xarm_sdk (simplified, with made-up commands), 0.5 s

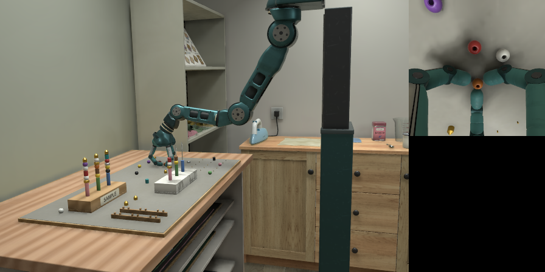R 579 20 10, 0 -1 -100, -95 -32 0, 21, tips 0 -18 137, 17 10 137, -17 10 137. Base. Camera -104 1545 405, 31 -94 -16, -95 -31 -3
arm.set_servo_cartesian([578.9, 19.8, 10.1, 179.9, -0.4, -71.6])
arm.set_gripper_position(122)
arm.move_thumb(0.0, -18.2, 136.6)
arm.move_index(16.6, 9.6, 136.8)
arm.move_middle(-16.8, 9.7, 136.6)
base.move(0.0, 0.0, 0.0)

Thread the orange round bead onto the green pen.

arm.set_servo_cartesian([578.7, 19.6, 9.1, 179.8, -0.4, -71.6])
arm.set_gripper_position(61)
arm.move_thumb(0.0, -13.6, 136.7)
arm.move_index(10.5, 6.2, 135.6)
arm.move_middle(-10.7, 6.3, 135.5)
